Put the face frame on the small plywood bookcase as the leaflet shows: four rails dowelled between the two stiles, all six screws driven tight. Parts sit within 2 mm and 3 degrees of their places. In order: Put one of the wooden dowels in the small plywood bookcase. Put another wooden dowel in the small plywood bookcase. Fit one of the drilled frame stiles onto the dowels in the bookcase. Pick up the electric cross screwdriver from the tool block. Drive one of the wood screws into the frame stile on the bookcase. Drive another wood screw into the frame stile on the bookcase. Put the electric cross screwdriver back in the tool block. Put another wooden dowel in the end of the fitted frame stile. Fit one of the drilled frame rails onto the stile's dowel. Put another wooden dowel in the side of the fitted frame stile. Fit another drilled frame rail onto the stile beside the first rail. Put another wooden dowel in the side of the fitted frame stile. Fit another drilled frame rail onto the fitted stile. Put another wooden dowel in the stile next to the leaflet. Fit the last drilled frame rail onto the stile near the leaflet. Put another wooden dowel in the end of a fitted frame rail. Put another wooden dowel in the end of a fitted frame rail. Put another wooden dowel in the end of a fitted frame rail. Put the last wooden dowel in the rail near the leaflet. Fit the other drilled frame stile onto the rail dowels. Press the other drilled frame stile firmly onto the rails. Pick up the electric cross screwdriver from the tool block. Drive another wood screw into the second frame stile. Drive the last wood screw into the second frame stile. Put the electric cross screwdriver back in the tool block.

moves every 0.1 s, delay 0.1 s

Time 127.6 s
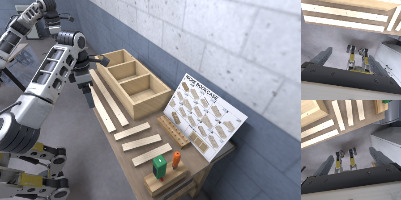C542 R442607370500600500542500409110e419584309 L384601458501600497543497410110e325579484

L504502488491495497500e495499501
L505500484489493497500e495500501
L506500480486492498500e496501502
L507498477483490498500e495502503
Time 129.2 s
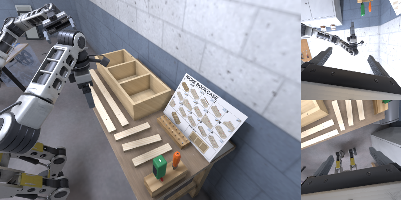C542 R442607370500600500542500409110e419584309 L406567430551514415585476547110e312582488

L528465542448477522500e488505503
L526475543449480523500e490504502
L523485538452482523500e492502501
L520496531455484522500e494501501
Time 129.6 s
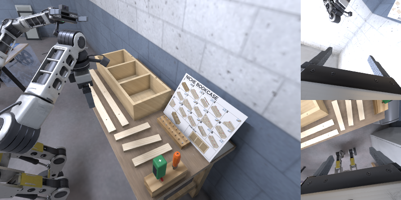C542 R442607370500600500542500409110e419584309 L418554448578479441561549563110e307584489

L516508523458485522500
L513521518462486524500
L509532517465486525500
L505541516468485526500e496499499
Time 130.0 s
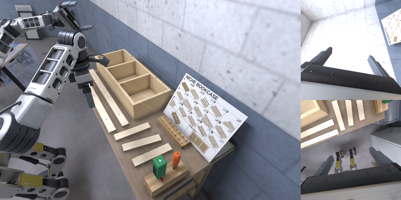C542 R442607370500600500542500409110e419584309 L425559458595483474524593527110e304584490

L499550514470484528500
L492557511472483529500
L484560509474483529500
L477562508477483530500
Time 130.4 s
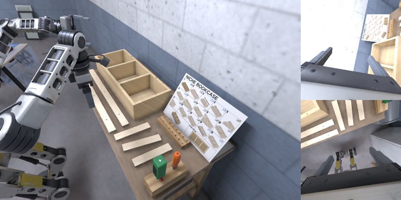C542 R442607370500600500542500409110e419584309 L423582463598518498482597482110e302584489

L470563509480483530500
L465561509482483529500
L460556510484483529500
L456551509487484528500
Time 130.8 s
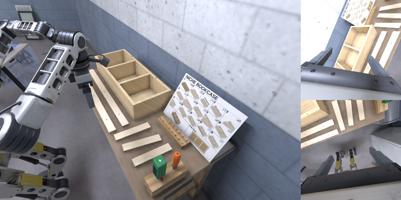C542 R442607370500600500542500409110e419584309 L409609467580560509453571447110e300585490

L454545507489486527500
L453540505490487526500
L454534503491489524500
L456527501492490523500
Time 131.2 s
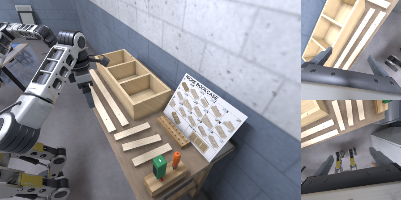C542 R442607370500600500542500409110e419584309 L388628469548587510445539426110e296589491

L459521498493492521500
L463517498494493519500
L467513498496495516500
L471510497497496514500
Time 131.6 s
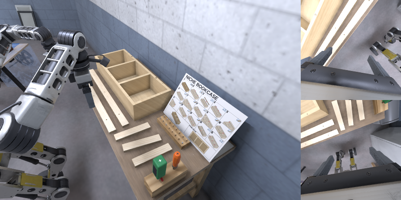C542 R442607370500600500542500409110e419584309 L371637468519598504447514417110e294592491

L476507497497497512500
L481504498497498510500
L486503499498498507500
L492502499499499504500
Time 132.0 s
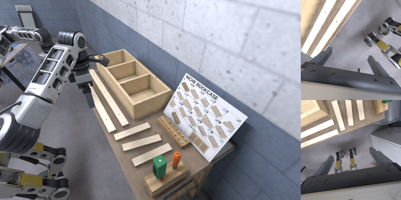C542 R442607370500600500542500409110e419584309 L361639467503600500449502414110e292593491

hold
L499500500
hold
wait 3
R499501502501501501500
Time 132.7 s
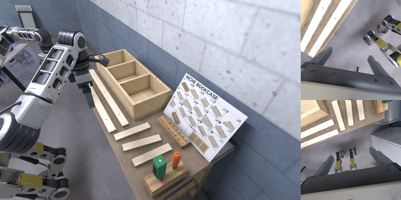C542 R442607370500600500542500409110e419584309 L359640467500600500449500414110e292594492

R497502505503502502500
R494503509505503503500e500500497
R491504512507505505500e500500496
R489504516509506507500e500502496 L500500500
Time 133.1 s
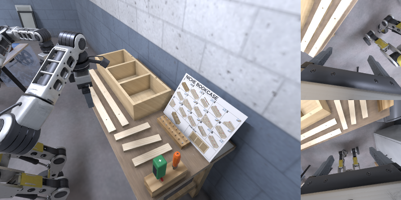C542 R439608374495600507537508407110e419585309 L359640467500600500449500414110e292594492

R486504519511508509500e500504495
R483503522513510511500e500504493
R480501524514512514500e501505493
R477498526514514517500e500505491
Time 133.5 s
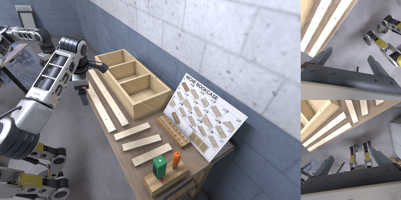C542 R433610382484596524523527407110e419586307 L359640467500600500449500414110e292594492

R474495527514516521500e500506491
R473489528514518525500e500507491
R473484528514520529500e500507490
R474479527512521534500e500508489
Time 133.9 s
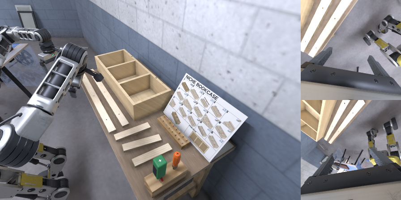C542 R421606394463579549486548413110e419588303 L359640467500600500449500414110e292594492

R478473526511523539500e500508489
R484468524509524543500e499508488
R490464521507524548500e499508489
R499462519505524553500e498508487
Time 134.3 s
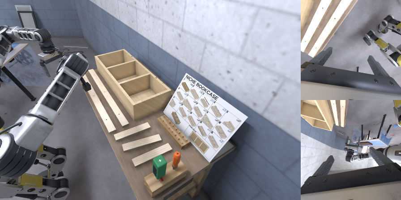C542 R413594405448542575432533434110e419591299 L359640467500600500449500414110e292594492

R510462515503524556500e498509487
R520465512501523559500e498508489
R529469509500521562500e497507488
R537476507500520564500e498505492
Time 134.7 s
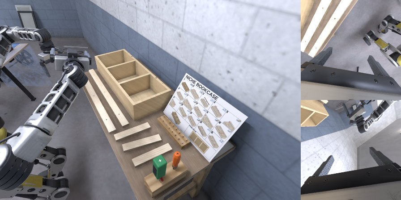C542 R418578411462498592415462464110e418594294 L359640467500600500449500414110e292594492

R542484504499519565500
R544492501499517566500
R544501499500516566500
R541510497501516565500
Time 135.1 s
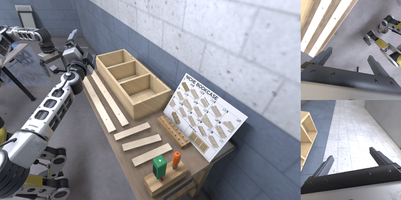C542 R437573413502481598480404482110e417595290 L359640467500600500449500414110e292594492

R535518495501516564500
R527526494501516563500
R519532492500517560500e499495501
R511539489499517557500e498492501
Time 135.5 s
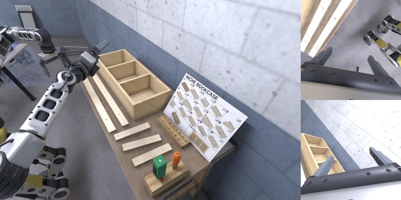C542 R450582410536500593564427475110e417596290 L359640467500600500449500414110e292594492

R503542486498519554500e499494501
R496546483495519551500e499494501
R490547480492519546500e499493502
R485548476489520541500e499494502
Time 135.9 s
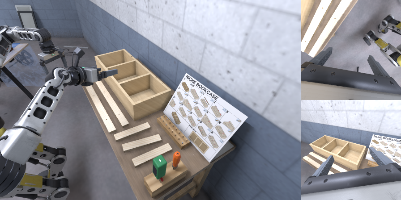C542 R451601404546540580588491454110e416593290 L359640467500600500449500414110e292594492

R481547472486520536500e499494502
R479545469484518531500e499494503
R479541466482516527500e498492501
R480537463480514523500e498492501
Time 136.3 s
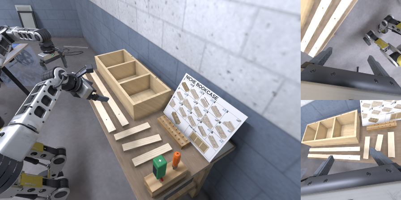C542 R442621391535576555568520429110e416591290 L359640467500600500449500414110e292594492

R481532462480511520500e498494501
R482527463481509517500e498495500
R484521465482507514500e498495500
R485517468483506512500e499495501
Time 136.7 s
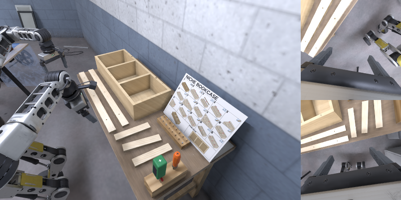C542 R434634375517595525549514414110e415588290 L359640467500600500449500414110e292594492

R487513472485504511500e499496501
R490509477488503509500e499496500
R492505482491502506500e499497500
R494503488494501504500e499498500
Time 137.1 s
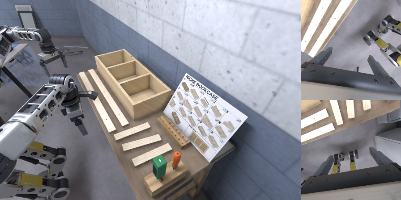C542 R429639363503600505543503410110e414586290 L359640467500600500449500414110e292594492

R497502493497501503500
hold
R500500499499500500500
hold
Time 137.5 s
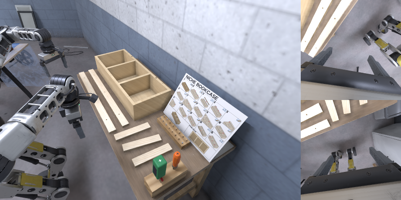C542 R427640361500600500541501409110e414586289 L359640467500600500449500414110e292594492

hold
R503503495500500500460
R507506487500500500460
R513510476500500500460
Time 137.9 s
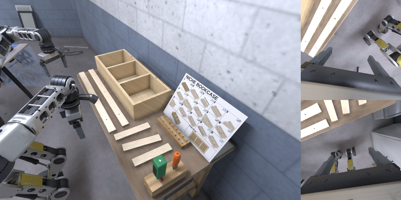C542 R429641358500600500542500409074e413587288 L359640467500600500449500414110e292594492

R517514468500500500460
R519516463500500500460
R520517462500500500485e487515473
R521517461e486512476
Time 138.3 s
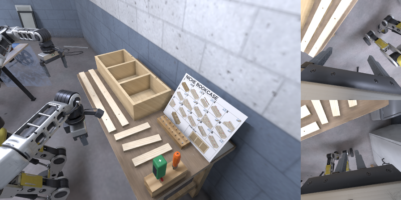C542 R436647345500600500542500409020e410593279 L359640467500600500449500414110e292594492

R521517461
R521517460500500499500
R520518460
R521517461
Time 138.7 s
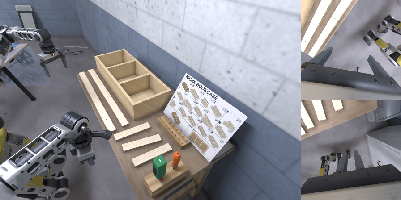C542 R445654327500600500542500409021e404599269 L359640467500600500449500414110e292594492

R521517461
R520516462
R518515465
R513511474
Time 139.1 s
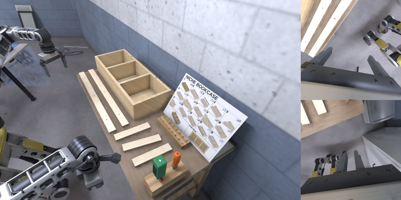C542 R454662310500600500542500409021e400604264 L359640467500600500449500414110e292594492

R509507484
R505503493
R501501498
hold
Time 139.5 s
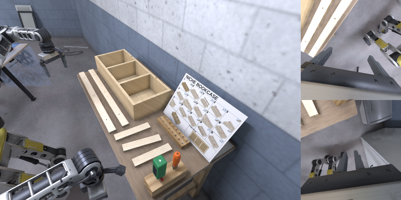C542 R457664304500600500542500409021e398606262 L359640467500600500449500414110e292594492

hold
hold
B501500506
B504500516
B507500528
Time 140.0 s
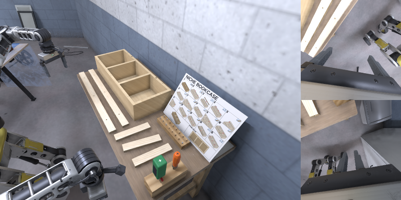C542 R458664305500600500542500409021e399606263 L359640467500600500450500414110e291594491

R501500501 B509500539
R501500501 B511501549
R500500501 L499500500 B513501558
R500500502 B515501565
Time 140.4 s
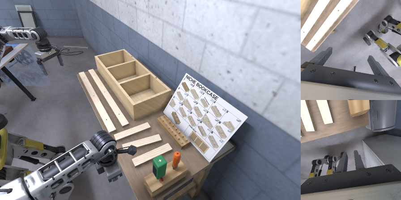C542 R467664323500600500552500415021e413606275 L350640473500600500460500408110e281594490

B516501570
B517501574
R500500500 L499500501500499500500 B517501577
B517501577
